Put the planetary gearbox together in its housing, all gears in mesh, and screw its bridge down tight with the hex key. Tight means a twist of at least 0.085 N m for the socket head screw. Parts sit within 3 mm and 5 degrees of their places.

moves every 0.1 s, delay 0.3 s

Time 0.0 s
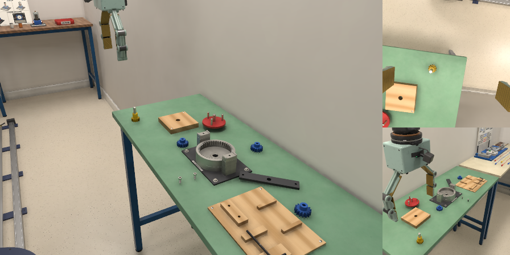C528 R429577537500600500452500588176e357414484

hold
B500497501
B500488504
B500475508
B500463511
B499453514
B499445517
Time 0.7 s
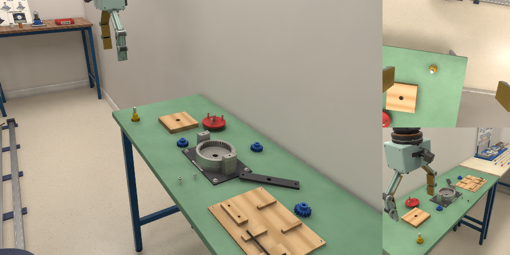C528 R429577536500600500451500587176e358414483

B498440519
B497438520
B497439520
B496442518
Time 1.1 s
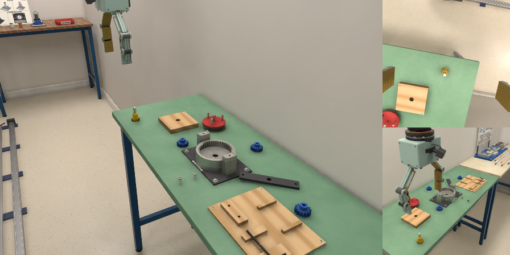C528 R435576523500600500447501585176e365414469

B495448516
B495456514
B496466511
B497477508
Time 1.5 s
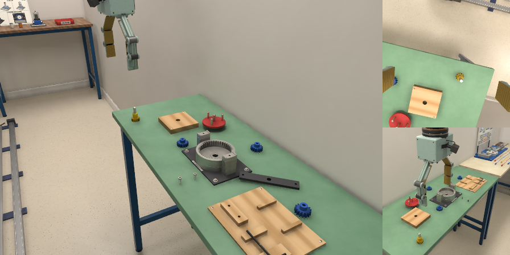C528 R441577508500600500443500582176e374414450

B499489504
hold
hold
hold
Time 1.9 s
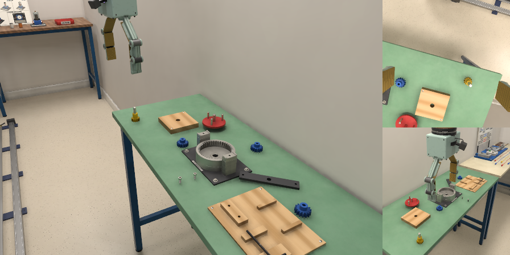C528 R444577500500600500440500580176e380414438

hold
hold
hold
R511502503500500500488
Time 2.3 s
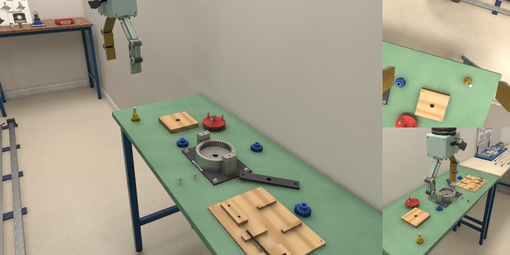C528 R444577500500600500440500580176e380414438

R523505507500500500468
R538510511500501500500
R547512514500501500460
R552514515500501500470
R552516516500501499465
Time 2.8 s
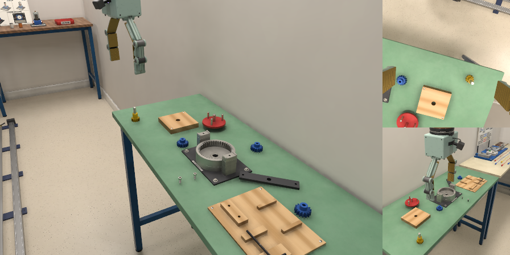C528 R448577501500600500440500580167e383416439

R551517516501502498500
R552518515501502498474
R552520515
R551521515501501497469
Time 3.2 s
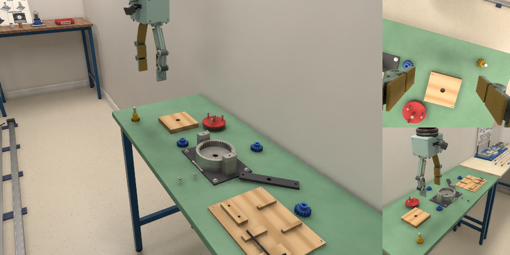C528 R469583507498600499441500581110e399427447

R550523515
R549524515501501497467
R548527515
R546530514501501497467
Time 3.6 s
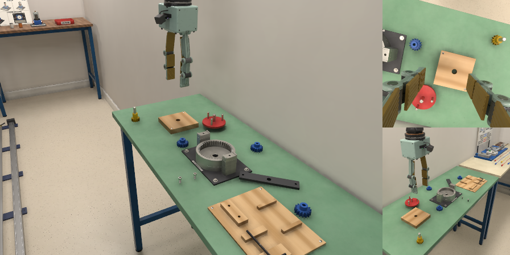C528 R490591514497600499443499582075e415440455

R542534513502502497500
R536537511
R525533507
R514526504
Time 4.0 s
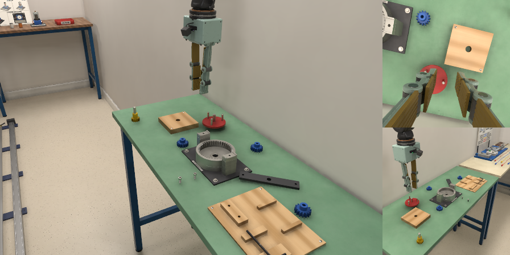C528 R511602520498600498444500583032e430457461

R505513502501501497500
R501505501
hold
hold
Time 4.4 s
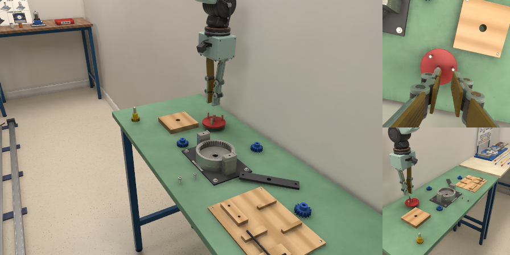C528 R522616523498600499445499584022e440471465

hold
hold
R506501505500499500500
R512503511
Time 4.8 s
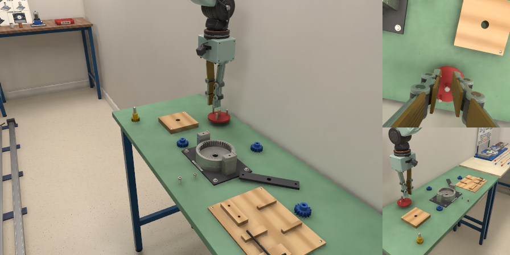C528 R522617523500600500446500584022e440471465

R515510515500499501500
R514516514
R509518508500499500500
R503516503
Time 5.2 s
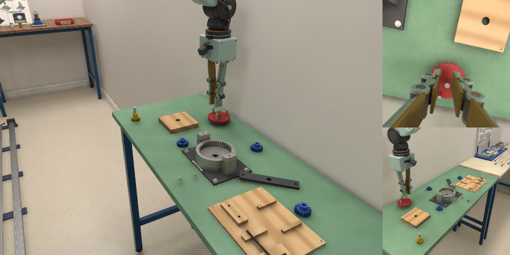C528 R524618526500600500445500584022e441474467

R500513500
R500511500501500499478
R500508500
hold
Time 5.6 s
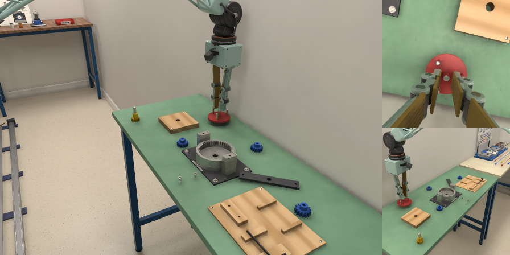C528 R528624529498600499444500583022e445483470

hold
hold
hold
hold
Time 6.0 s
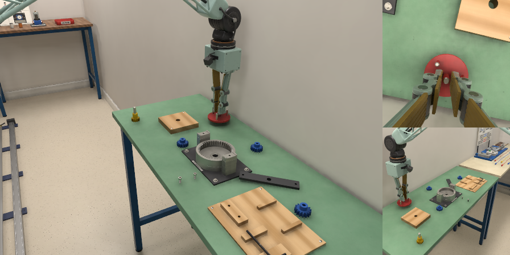C528 R528627529499600500444500583011e445484470

hold
R500490496
R499480489500501500500
R496472475500502500500
R495471462500503500500
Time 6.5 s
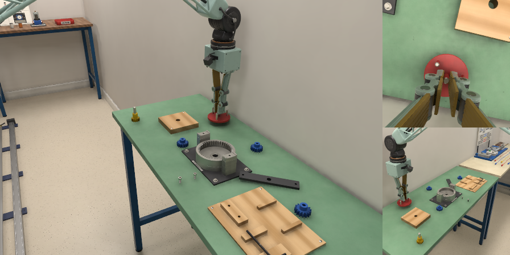C528 R528627529499600500444500583011e445484470

R494473454500504500500
R493475451500504501500
R493480449499504502500
R493483448498503502500
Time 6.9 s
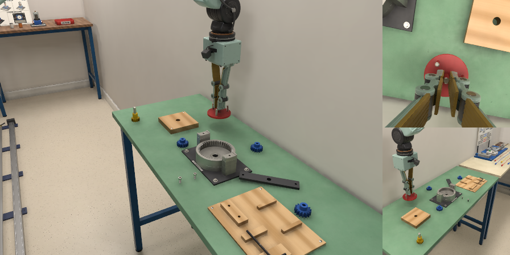C528 R527617517501600501447500585011e442473463

R494485448498503501500
R494488447498503501500
R493492447498504501500
R493497447498504501500
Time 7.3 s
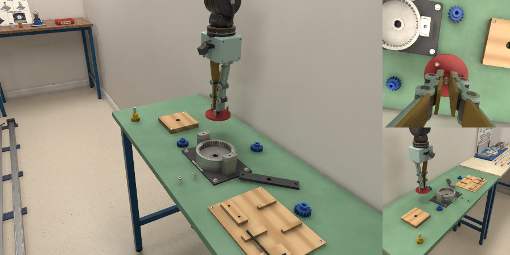C528 R524609496501600502452499588011e439458449

R493506449498504501500
R495515455499503501500
R497521470499502501500
R498520485498502501500
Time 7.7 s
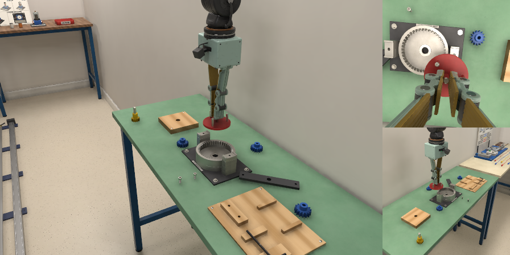C528 R521606473501600501457499590011e436448436

R499513496
hold
hold
hold
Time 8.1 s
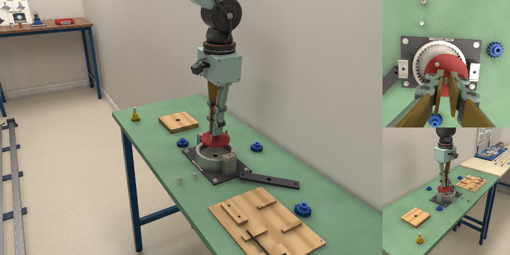C528 R520615462500600501460499592011e439449430

R501503495
R501505490
R501509489
R500509492
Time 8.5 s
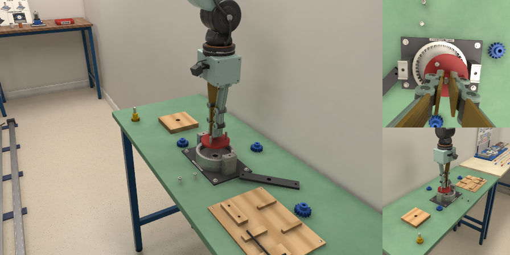C528 R520615462500600500460500592011e439449431

R500507496
R500502499
hold
hold
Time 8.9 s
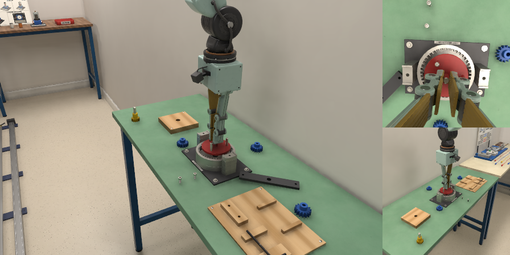C528 R520619458500600500460500592011e441450429

R500499500500499500500
R500499500500496500500
R500500500500493500500
R500500500500491500500
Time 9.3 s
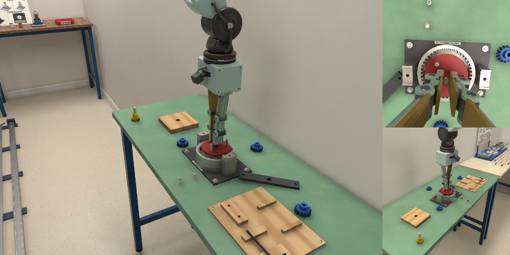C528 R520619458500600500460500592011e442451429

R500500500500491500500
R500499500500491500500
R500500500500491500500
R500500500500491500500
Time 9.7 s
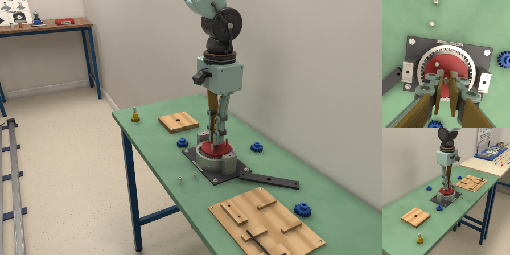C528 R520619458500600500450500587011e442451429

R500500500500491500500
R500499500500491500500
R500499500500491500500
R500499500500491500500
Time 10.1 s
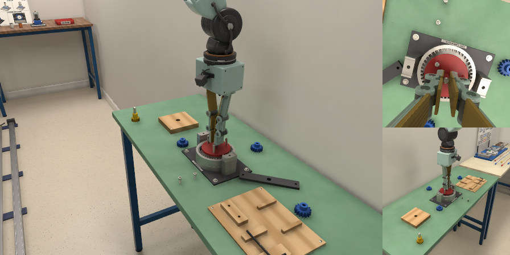C528 R520619458500600500439500579011e442451429

R500500500500492500500
R500500500500492500500
R500500500500491500500
R499500500500491500500
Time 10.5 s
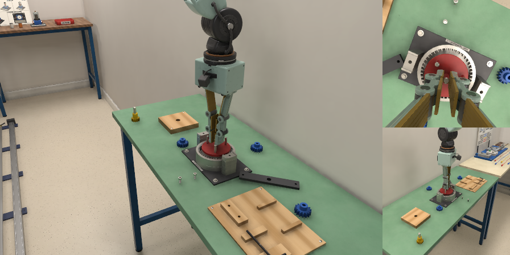C528 R520619458500600500429500570011e442451429

R500500500500491500500
R500499500500491500500
R500499500500491500500
R500500500500491500500
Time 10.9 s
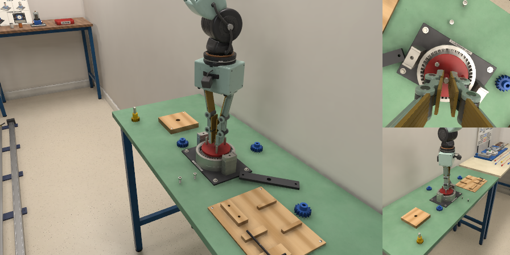C528 R520620458500600500420500560011e442451429

R500500500500491500500
R500500500500491500500
R500499500500491500500
R500499500500491500500
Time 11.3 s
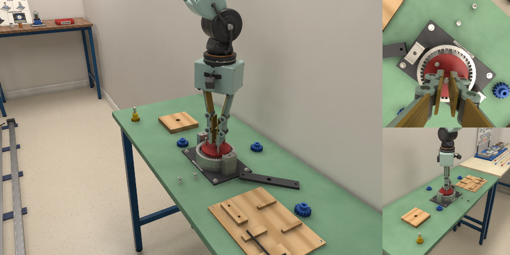C528 R520620458500600500413500549011e442451429

R500499500500491500500
R500500500500491500500
R500500500500491500500
R500500500500491500500
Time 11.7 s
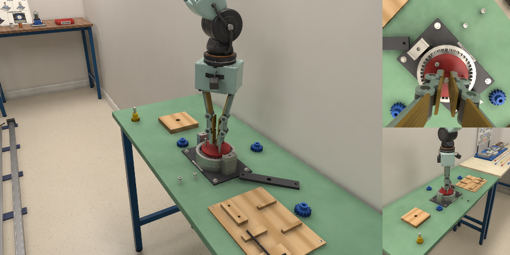C528 R520620458500600500407500536011e442451429

R499499500500491500500
R500500500500491500500
R500500500500492500500
R500502500500495500500
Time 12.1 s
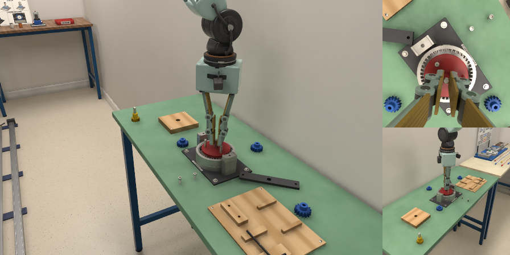C528 R520620458500600500403500523011e442452429

R500503500
R500504500
R500504500
R500504500
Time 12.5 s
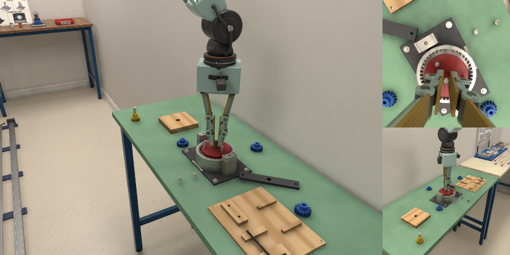C528 R520621458500600500401500514011e442452429

R500504500
R500503500
R500503500
R500504500
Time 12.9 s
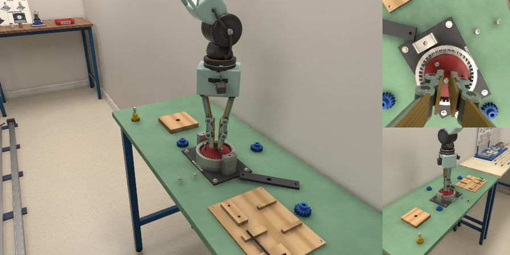C528 R520623458500600500401500514011e443453429

R500504500
R500502500
hold
hold
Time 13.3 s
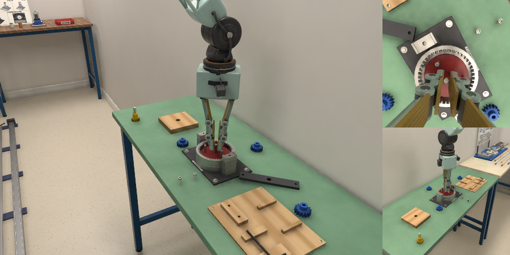C528 R520625458500600500401500514011e444454430

R500500500500500500514
R500500500500500500508
hold
hold
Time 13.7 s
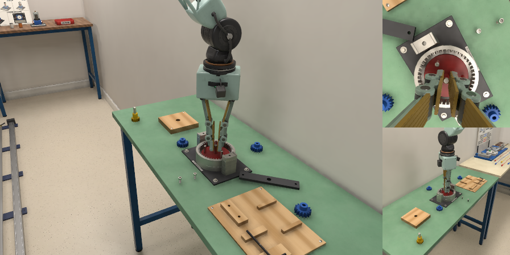C528 R520625458500600500401500514011e444454430

hold
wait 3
R498490502
R494480506500500500504
R482475517
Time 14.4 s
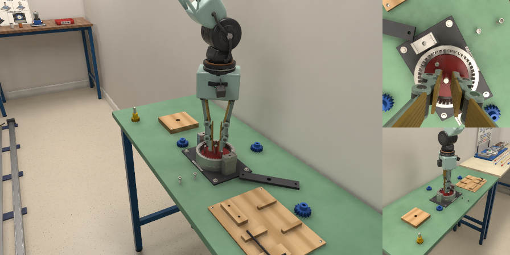C528 R520625458500600500401500514019e444454430

R471480529500500500509
R463488536
R461494538500500501505
R462503537
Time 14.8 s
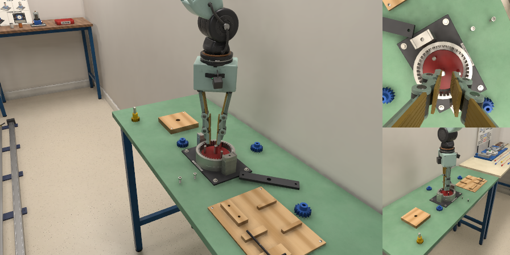C528 R517619461500600500401500514019e439449431

R464510535
R475516525
R486518514
R495512505501500501500
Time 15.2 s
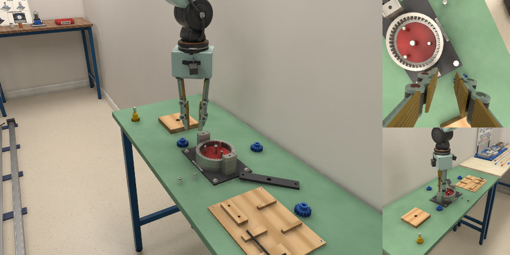C528 R501616477501600500401501514033e429444440

R498505501
hold
hold
R500508499
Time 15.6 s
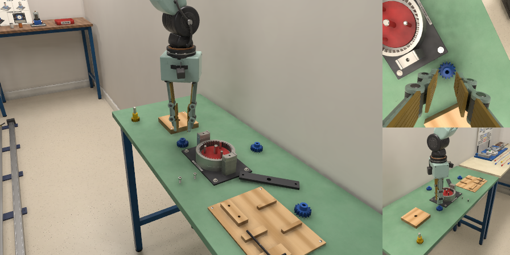C528 R493622484501600499401501514033e428446446

R500515498
R500522498
R499521498
R500517499
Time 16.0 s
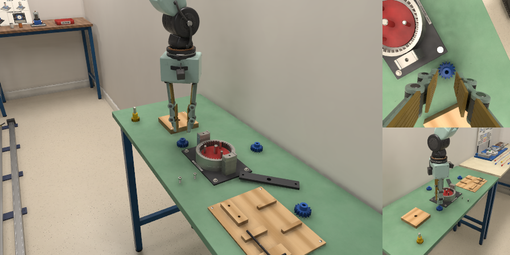C528 R493623484500600500401500514033e429446446

R500513500
R500507500
hold
hold
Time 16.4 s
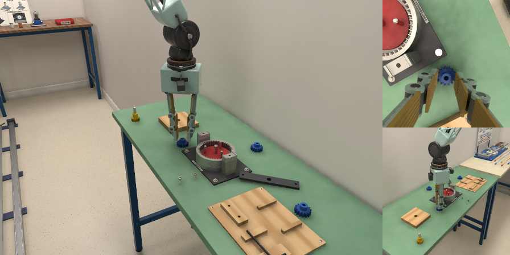C528 R493632483500600500401500514033e433451448

R500500500500500500467
hold
hold
hold
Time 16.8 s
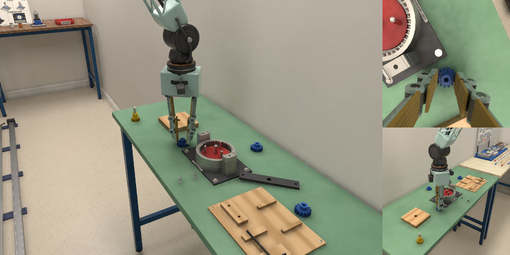C528 R493633483500600500401500514033e434452448

hold
hold
hold
hold
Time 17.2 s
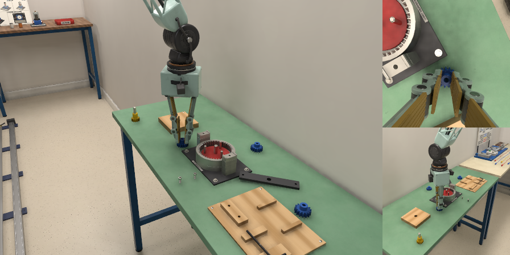C528 R493633483500600500401500514019e434452448

R501490500
R502478499
R505464496
R511458493500499500500
R521459488
